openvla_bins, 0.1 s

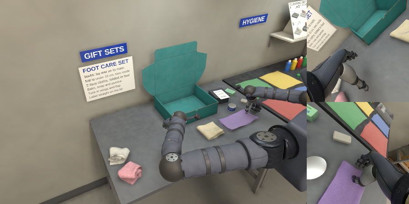R 681 65 1542, -7 84 53, 87 -20 44, 36, tips 15 21 124, 21 72 125, 4 72 125, -12 73 121, -28 75 109. L 113 175 1203, 3 81 58, 25 56 -79, 96, tips 15 13 123, 21 -106 124, 4 -106 125, -13 -107 121, -27 -101 104. Base. Camera 1809, -3 -81 -58

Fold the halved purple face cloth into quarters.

128 130 129 128 128 128 96 128 128 128 128 128 128 128 128 128 128 128 128 128 128 128 128 128 128 128 128 128 255 128 128 128 128 128 128 128 128 128 128 128 128 128 128 128 128 128 128
